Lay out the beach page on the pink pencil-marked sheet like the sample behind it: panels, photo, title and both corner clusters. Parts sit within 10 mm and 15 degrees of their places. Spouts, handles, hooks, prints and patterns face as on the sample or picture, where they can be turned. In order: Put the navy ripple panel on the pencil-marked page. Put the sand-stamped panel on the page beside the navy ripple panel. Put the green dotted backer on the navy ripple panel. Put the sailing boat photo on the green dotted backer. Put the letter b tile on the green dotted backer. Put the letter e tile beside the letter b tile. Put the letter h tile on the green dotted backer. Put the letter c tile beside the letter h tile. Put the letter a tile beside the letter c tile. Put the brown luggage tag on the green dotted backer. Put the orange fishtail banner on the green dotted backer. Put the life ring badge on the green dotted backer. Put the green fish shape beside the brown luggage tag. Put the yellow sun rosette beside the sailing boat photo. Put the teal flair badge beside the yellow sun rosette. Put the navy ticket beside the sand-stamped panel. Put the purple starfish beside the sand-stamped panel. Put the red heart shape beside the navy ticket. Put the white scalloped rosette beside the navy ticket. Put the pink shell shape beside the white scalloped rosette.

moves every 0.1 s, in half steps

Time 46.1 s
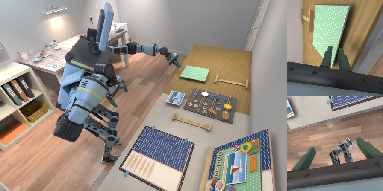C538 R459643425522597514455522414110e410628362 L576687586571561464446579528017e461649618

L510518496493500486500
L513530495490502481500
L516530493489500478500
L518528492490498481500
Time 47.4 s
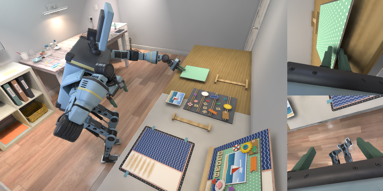C538 R459643425522597514455522414110e410628362 L585697581580543459461590520017e465662606

hold
L499502502500500500493
L499502502500500500496
hold
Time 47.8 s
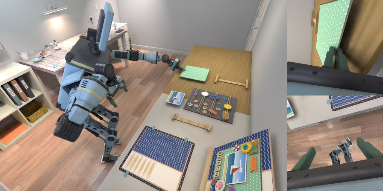C538 R459643425522597514455522414110e410628362 L585697581580543459462590520009e465662606

L500500500
hold
L498506499
L498502499501500503497
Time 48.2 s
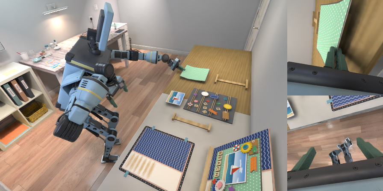C538 R459643425522597514455522414110e410628362 L585696581580543459462591520006e464662606

L498498499500500500500
L497496501500500500500
L500488500498500499500
L500482500499500497497
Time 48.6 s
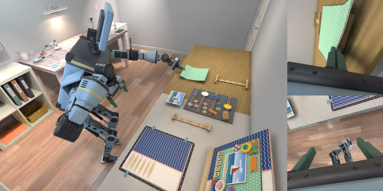C538 R459643425522597514455522414110e410628362 L585693581581541458464591519002e464662608

L501480498497500497500
L503476499498500495500
L504478500498500495500
L505478498498500495500
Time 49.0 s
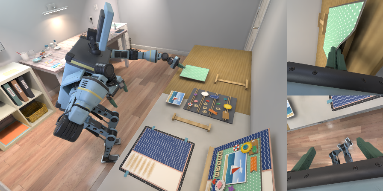C538 R459643425522597514455522414110e410628362 L585689581583537458467593517002e463661609

L503480497497500497500
L503478497498500495500e500492504
L502476501498500495500e498490510
L497470501496500494500
